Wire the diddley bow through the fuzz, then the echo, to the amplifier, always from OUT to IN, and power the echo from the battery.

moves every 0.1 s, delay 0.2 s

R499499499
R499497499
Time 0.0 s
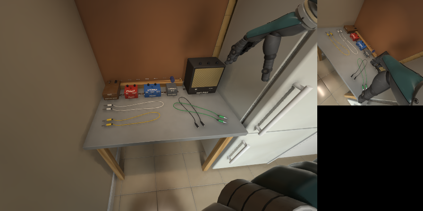C543 R566539333500600500455499589096t515488623i521606624m504606625r487607622l472604602e616557283 E474543

R499491499e501493498
R499482498e501484498
R499475498e500478500
R499474498e499478501
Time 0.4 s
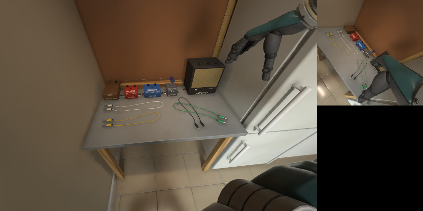C543 R566539333500600500455499589096t515488623i521606624m504606625r487607622l472604602e615558283 E474543

R499476499e500479500
R499478499e501480498
R499478499e501480498
R499478499e501480498
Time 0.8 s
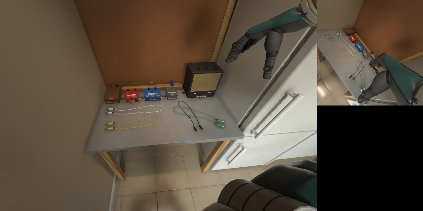C543 R566538333500600500455499589096t515488623i521606624m504606625r487607622l472604602e615557284 E474543

R499483498e502483495
R499491498e503490493
hold
hold
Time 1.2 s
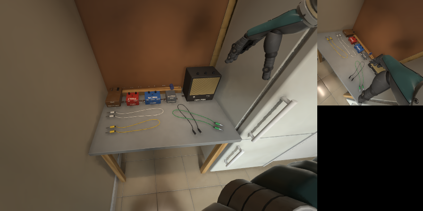C543 R566539333500600500455500589096t515488623i521606624m504606625r487607622l472604602e615557283 E474543

hold
hold
hold
B505502503
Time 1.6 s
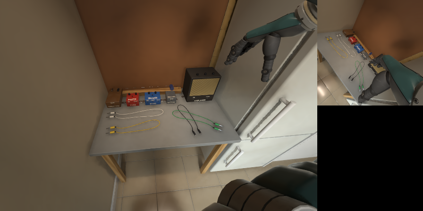C543 R566540333500600500455499589096t515488623i521606624m504606625r487607622l472604602e616557282 E474543

B517506509
B531511517
B542516523
B547519527
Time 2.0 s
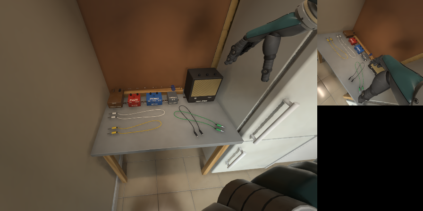C543 R566539333499600501455499589096t515488623i521606624m504606625r487607622l472604602e615557282 E474543

B548519527
B544517524
B535513519
R503499497 B522509512
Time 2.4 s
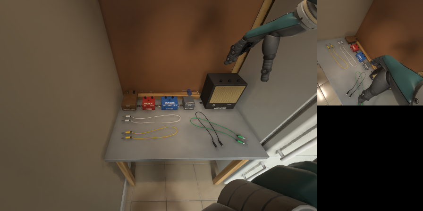C544 R566539333500600500455500589096t515488623i521606624m504606625r487607622l472604602e618557279 E474543

B509503505
hold
hold
hold
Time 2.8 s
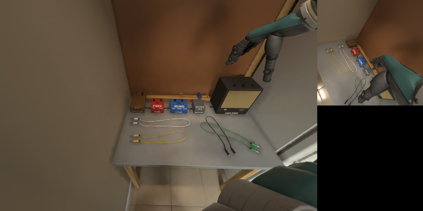C544 R567539332500600500455500589096t515488623i521606624m504606625r487607622l472604602e617557281 E474543

hold
hold
hold
hold
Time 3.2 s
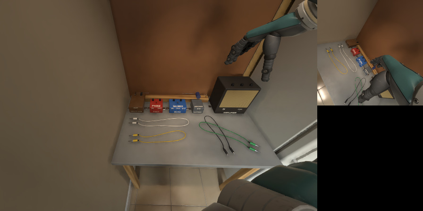C543 R566539333500600500455499589096t515488623i521606624m504606625r487607622l472604602e615557283 E474543

hold
E497501
E479504
E453509
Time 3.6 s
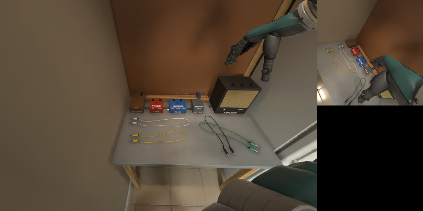C543 R566539333500600500455499589096t515488623i521606624m504606625r487607622l472604602e615557283 E474543

E429514
E425515
E443511
hold
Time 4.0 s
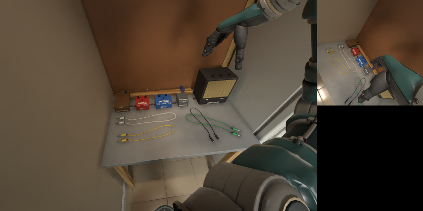C546 R545539344500600500439499579096t515488623i521606624m504606625r487607622l472604602e603556303 E463546

hold
hold
hold
hold
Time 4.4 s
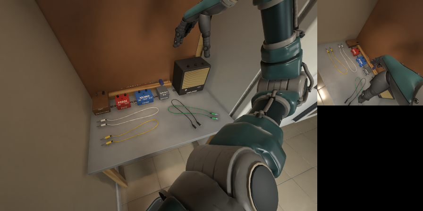C547 R527538349499600500427499569096t515488623i521606624m504606625r487607622l472604602e591555318 E454547

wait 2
Ri499500500m500496500
Ri497500500m500476497r500484501l500495502
Ri496500500m501450480r500456492l502471507
Ri495500500m502446456r502439465l506443491
Rm502467457r503454448l507443463
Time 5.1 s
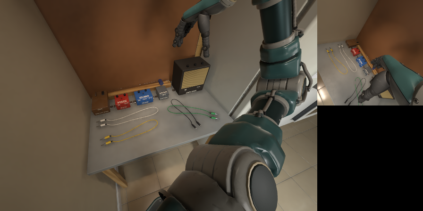C547 R527538349499600500427499569095t515488623i519606624m504589624r487596623l472600604e591555318 E454547

Rm501489475l504469455
Rm500498493l501493468
Rm500499495l500500490
Rr500501496l501500496
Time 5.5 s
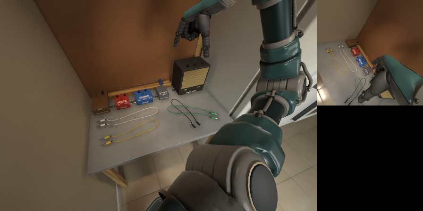C547 R527538349499600500427499569072t515488623i515605624m506544579r490540572l478538567e591555318 E454547

Rr500501496
hold
hold
hold
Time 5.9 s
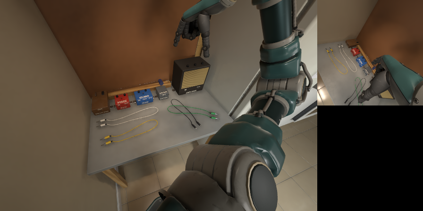C547 R527538349499600500427499569072t515488623i515605624m506544574r490540566l479539560e591555318 E454547

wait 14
R500501500500501500500
R502504503500503501500
R505508508499506502500
R508513512498508503500
R510517516498510504500e507517490
R512522520498513505500e508521488
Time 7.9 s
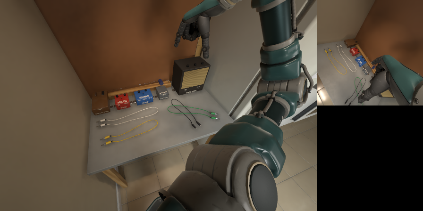C547 R528540351498600500430499572072t515488623i515605624m506544574r490540566l479539560e592557317 E454547

R513528523498514507500e508526486
R514535524497515507500e508529483
R514541525497516507500e506531483
R513548525496516507500e504536481
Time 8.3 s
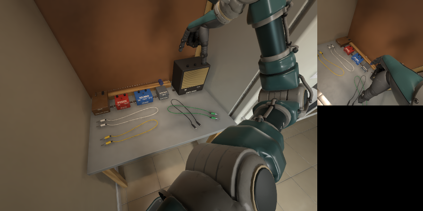C547 R532549360490599497443497582072t515488623i515605624m506544574r490540566l479539560e595564312 E454547

R510556523496516507500e500539482
R505561522496515508500e496541482
R498566519496514508500e492545481
R490569515496512508500e487546482
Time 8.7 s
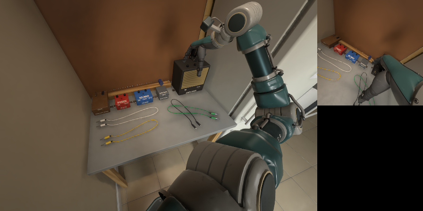C547 R537569371479598494464498593072t515488623i515605624m506544574r490540566l479539560e596578306 E454547

R480570510496510508500e482546484
R470570505496507508500e478545485
R460566501497505508500e474544486
R451561497497503509500e470541488
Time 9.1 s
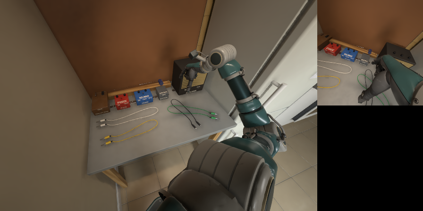C547 R533597378467594492481502598072t515488623i515605624m506544574r490540566l479539560e591597299 E454547

R444554492498501509500e467538489
R439546488499500508500e466534490
R436536485500499508500e466529492
R436528484501497508500e467525493
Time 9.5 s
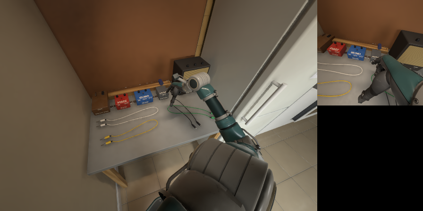C547 R514623377455589488485505599072t515488623i515605624m506544574r490540566l479539560e580613294 E454547

R440521483501496508500
R446514482501496507500
R453508483501497506500
R461504485501497505500
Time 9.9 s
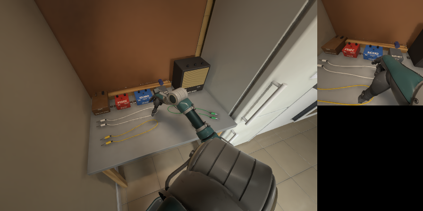C547 R488636371446583487480503598072t515488623i515605624m506544574r490540566l479539560e566624291 E454547

R471502488501498504500
R483501492
R493499496501499501500
R498499498
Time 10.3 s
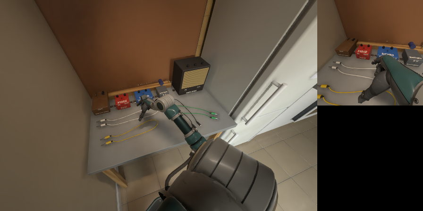C547 R471638365441579485476501597072t515488623i515605624m506544574r490540566l479539560e557629289 E454547

hold
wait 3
R500499498
R501499497
hold
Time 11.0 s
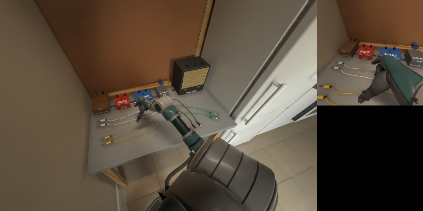C547 R469638364441579485475500597072t515488623i515605624m506544574r490540566l479539560e556629289 E454547

R500499498
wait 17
R498499499i500498501
R489501500t500506502i500488502
R477505501500499500500t500511501i500483501
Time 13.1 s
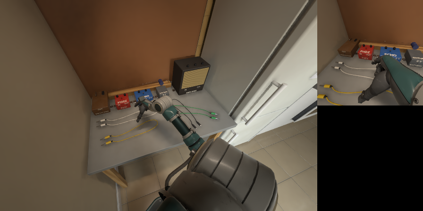C547 R469638364441579485475500597072t515488623i515605624m506544574r490540566l479539560e556629289 E454547

R462508503499498500500t500511501i500487500
R453510505499497500500t500511500i500490500
R448511505500497500500t500511500i500489500
R447511505500498500500t500512500i500487500
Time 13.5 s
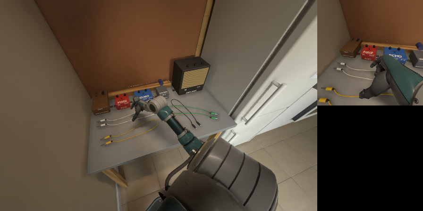C547 R460640365441579484474501597054t515498625i515589625m506544574r490540566l479539560e549630292 E454547

R446510505500498500500t500511500i500488500
R446511505500497500500t500510500i500488500
R447511505500497500500t500510500i500495500
R449511505500498500500t500509500i500495500
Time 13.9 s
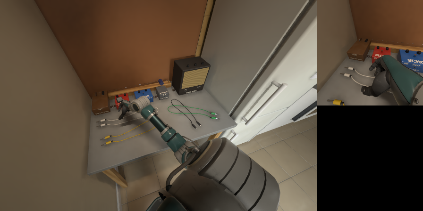C547 R438645367442579480470502595033t515511625i515575625m506544574r490540566l479539560e532630297 E454547

R458513504500498500500t500510500i500497500
R470516502500498500500t500508498i501488497m500500499r500500499l500500499
R485516501t500501500i500498500m500500501r499500500
R495514500t500503499i500498499m500500501r499500500
